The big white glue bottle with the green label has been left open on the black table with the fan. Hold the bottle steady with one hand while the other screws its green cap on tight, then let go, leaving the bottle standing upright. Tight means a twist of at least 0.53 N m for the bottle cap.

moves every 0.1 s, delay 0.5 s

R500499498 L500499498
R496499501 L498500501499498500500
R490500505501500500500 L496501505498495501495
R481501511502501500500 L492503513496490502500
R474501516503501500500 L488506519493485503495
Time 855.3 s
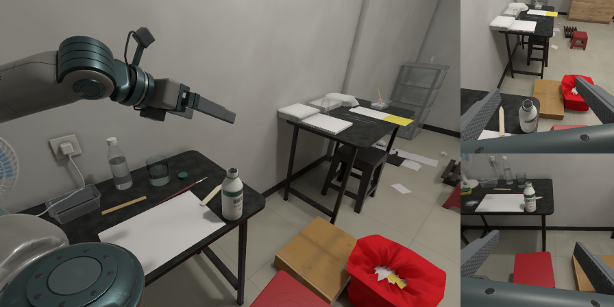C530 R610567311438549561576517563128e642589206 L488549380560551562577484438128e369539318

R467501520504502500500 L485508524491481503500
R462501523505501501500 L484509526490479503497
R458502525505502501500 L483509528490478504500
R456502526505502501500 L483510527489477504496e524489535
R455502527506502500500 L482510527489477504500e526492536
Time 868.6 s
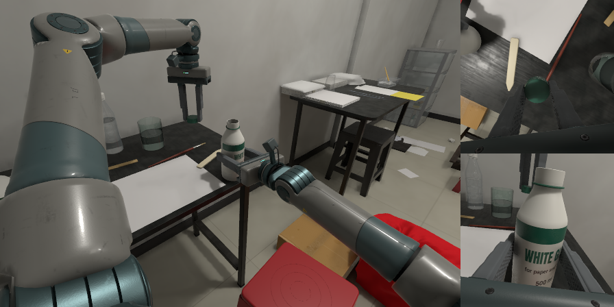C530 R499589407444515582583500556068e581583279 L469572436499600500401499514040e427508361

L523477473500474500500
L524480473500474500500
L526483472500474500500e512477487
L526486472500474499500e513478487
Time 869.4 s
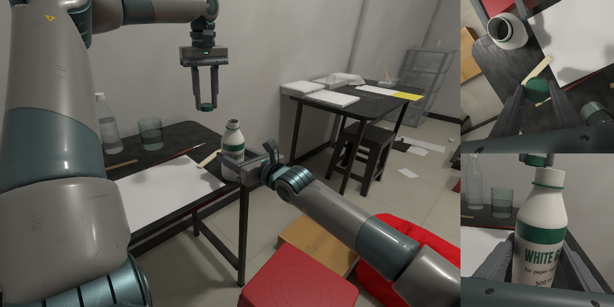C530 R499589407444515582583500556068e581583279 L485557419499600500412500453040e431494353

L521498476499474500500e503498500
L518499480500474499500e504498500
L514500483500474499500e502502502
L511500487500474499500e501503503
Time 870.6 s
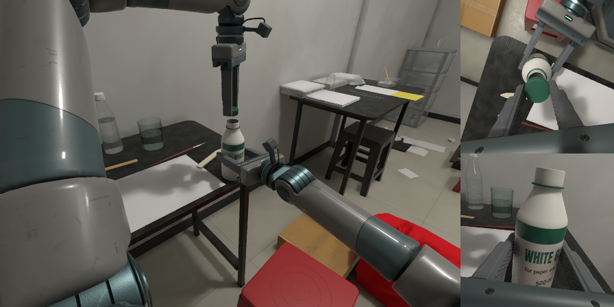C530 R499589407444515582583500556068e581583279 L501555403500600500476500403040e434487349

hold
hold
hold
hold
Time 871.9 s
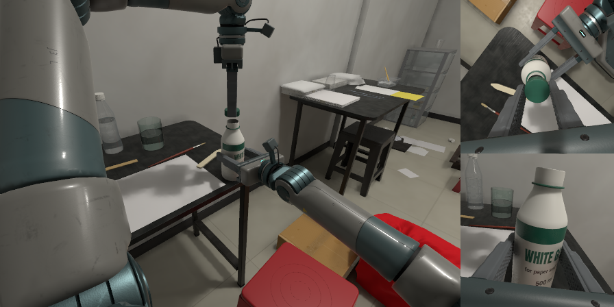C530 R499589407444515582583500556068e581583279 L501555402500600500500500400040e435487348

L501511498
L500512499
L500512499
L500511499
L500507498
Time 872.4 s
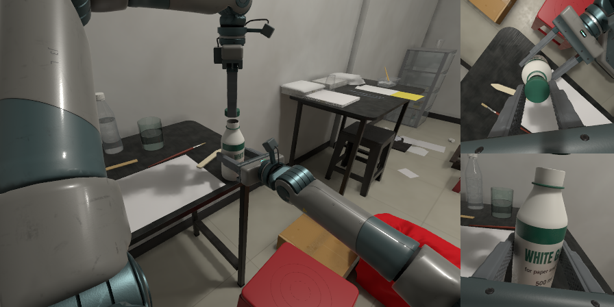C530 R499589407444515582583500556068e581583279 L501557402500600500500500400040e435487349

hold
hold
hold
L500501499500501500500
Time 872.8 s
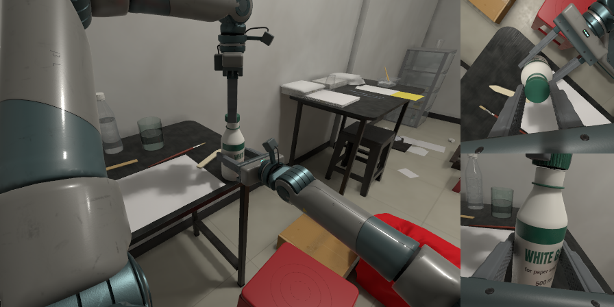C530 R499589407444515582583500556068e581583279 L501561402500600500500500400040e435488350

L500503499500503500500
L500504499500508500500
L500503499501516500500
L499502498500526500500
L499502499500537500500
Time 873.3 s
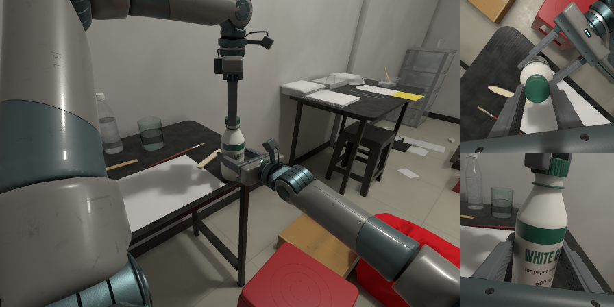C530 R499589407444515582583500556068e581583279 L501562402500600500500500400040e434488350

L499502499500549500500
L500502499500560500500
L500502499500566500500
L500502499500570500500
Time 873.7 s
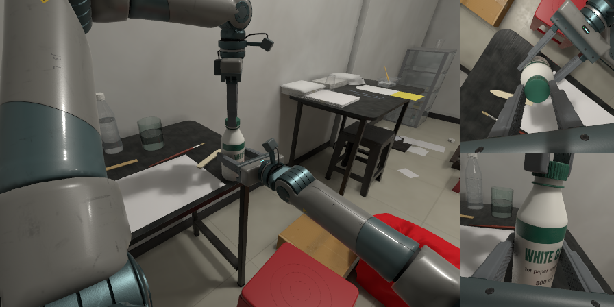C530 R499589407445515582583500556068e581583279 L502563402500600500485500401040e433490351

L500502499500570500500
L500502499500571500500
L500502499500571500500
L500502499500571500500
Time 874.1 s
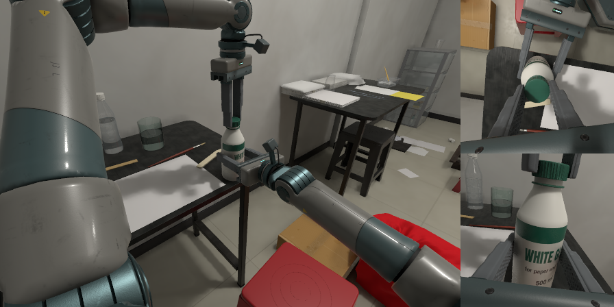C530 R499589407445515582583500556068e581583279 L502563403500600500426500433040e431496355

L500502499500571500500
L500502498500570500500
L501502498500570500500
L501502498500571500500
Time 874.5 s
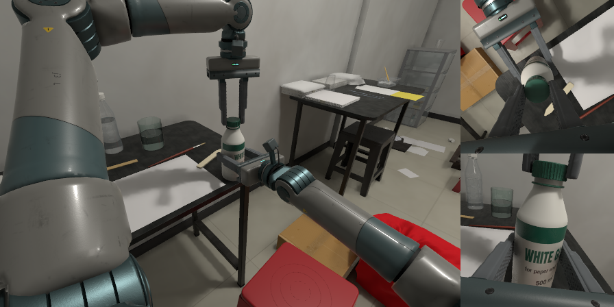C530 R499589407445515582583500556068e581583279 L502563403500600500400500505040e429502358

L500502498500571500500
L500502497500571500500e499517509
L500502497500571500500
L500502497500571500500
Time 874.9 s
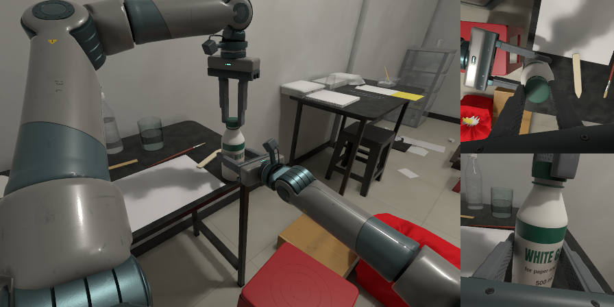C530 R499589407445515582583500556068e581583279 L502563403500600500425500566040e429507361

L500502497500571500500
L500502497500571500500
L499502497500571500500
L499502497500570500500e500513506
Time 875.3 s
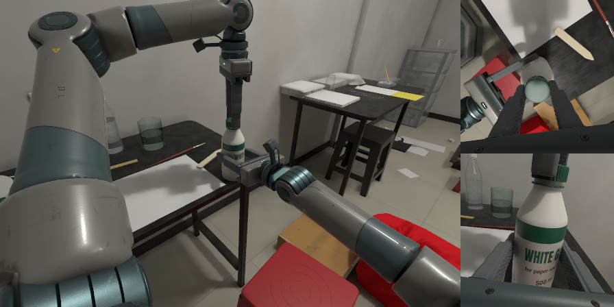C530 R499589407445515582583500556068e581584279 L502563402500600500504500600040e428511363

L499502497500570500500
L499502498500570500500
L499502498500565500500
L498502498499558500500
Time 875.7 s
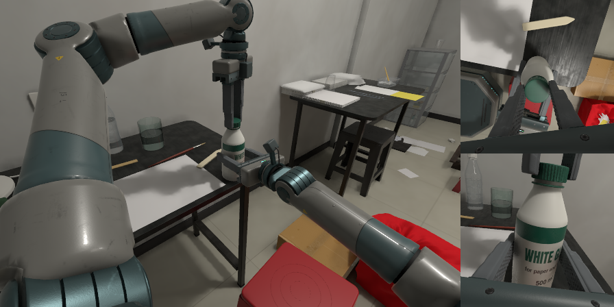C530 R499589407445515582583500556068e581584279 L502563402500600500566500575040e428514365

L498502497499547501500
L498502496499538501500
R497499495 L498502497499525501500
hold
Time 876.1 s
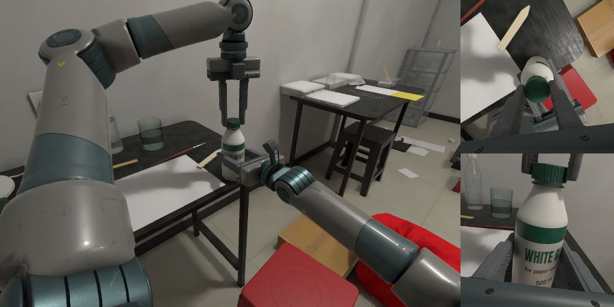C530 R499589408446515583584499554068e580585279 L502563402501600501600499503040e428517366

R498499496500498501490
R498499496500498501490
R498499496500497501490
hold
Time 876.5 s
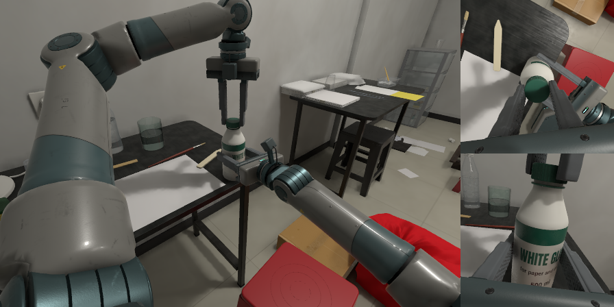C530 R499589408446516583584499555066e580585279 L502563402501600500595500468040e428518366

hold
hold
R497499495
hold
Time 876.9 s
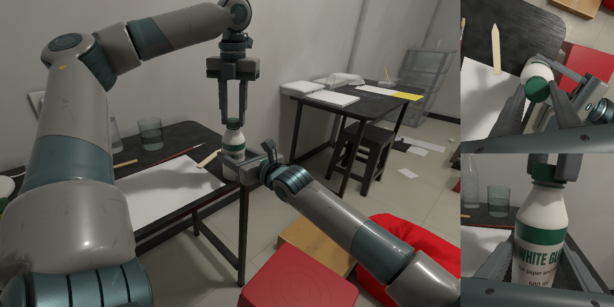C530 R499589408447516583584499554066e579586279 L502563402501600500594499466040e428518366

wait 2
R497499495500497501533 L498502497500504501530
hold
R497499495
hold
R502497492500499500529 L500493498
R507497484 L500483499e506496501
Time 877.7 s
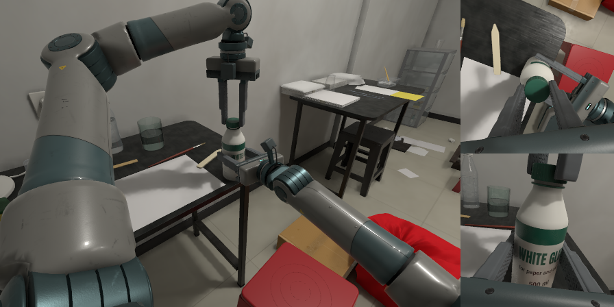C530 R499589408447516583584499554066e579586279 L502563402501600500594499466040e427518366

R517494472 L500469499e509484497
R526492458 L500455498e512468489
R533489449 L500450498e513457483
R536488444 L500453498e513458482
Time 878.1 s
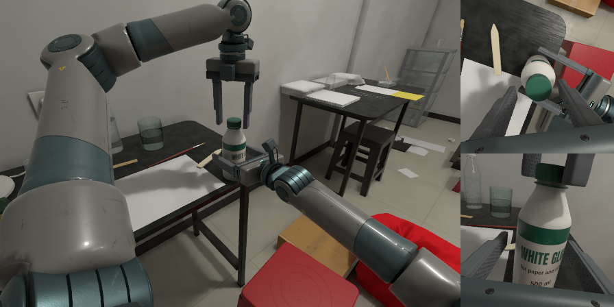C530 R499589407445515582583499556128e581584279 L502564402500600500593500463070e427518366

R534488448 L499466499e511468486
R527491457 L499481499
R518494470
hold
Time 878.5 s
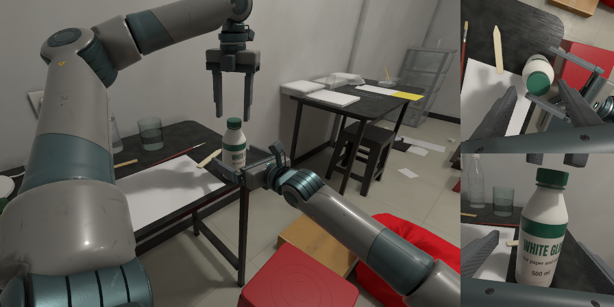C530 R506587396445516582583500556128e591591272 L502553402500600500593500462070e430510363

R504498492
hold
hold
R500499499 L500498498
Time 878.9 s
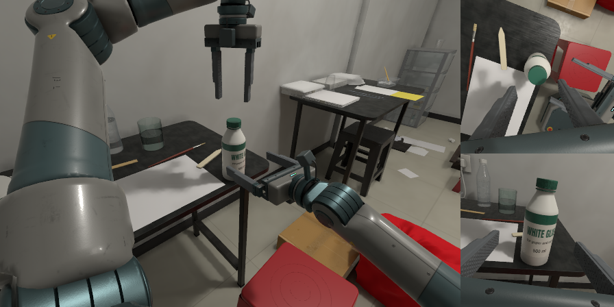C530 R515584382445515582583499556128e603596262 L502544402500600500593500463070e432502360

hold
hold
hold
hold
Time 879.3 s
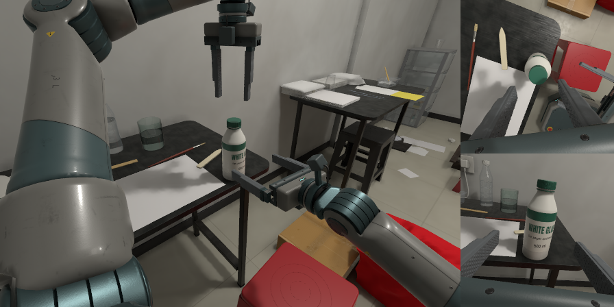C530 R516584380445515582583499556128e604596261 L502544402500600500593500463070e432502360

hold
hold
hold
hold
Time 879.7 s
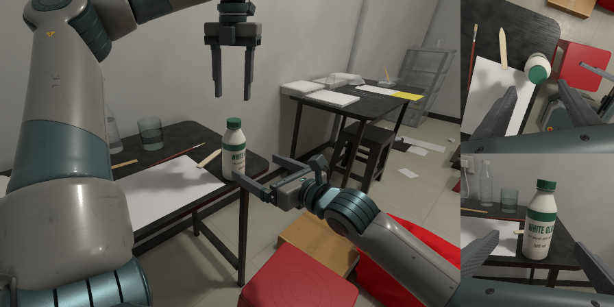C530 R516584380445515582583499556128e604596261 L502544402500600500593500463070e432502359

hold
hold
hold
hold
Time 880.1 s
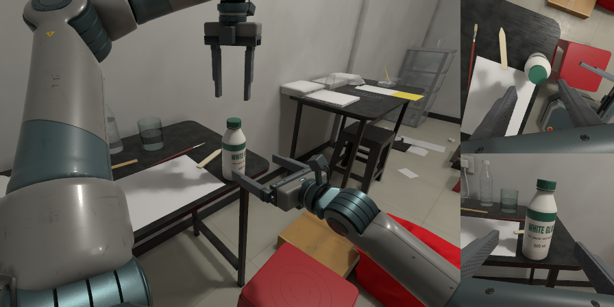C530 R516584380445515582583499556128e604596261 L502544402500600500593500463070e432502359

done
